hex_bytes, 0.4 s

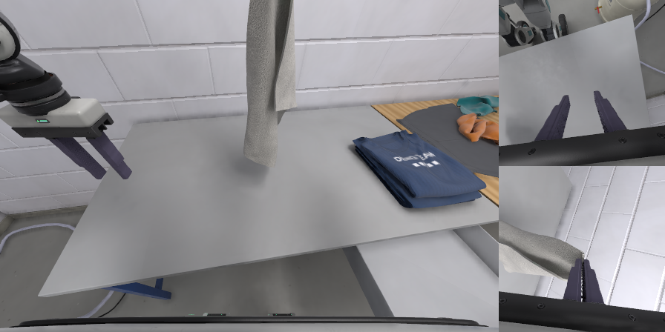R 41 -35 412, -40 52 75, -24 -86 46, 3. L -317 295 245, 0 100 0, -100 0 -1, 50. Base. Head 0 48. Camera 1326, 0 74 67, 100 0 0

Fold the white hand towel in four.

A488C09738339D66CBFFF8008008008008008009CD800800800800800
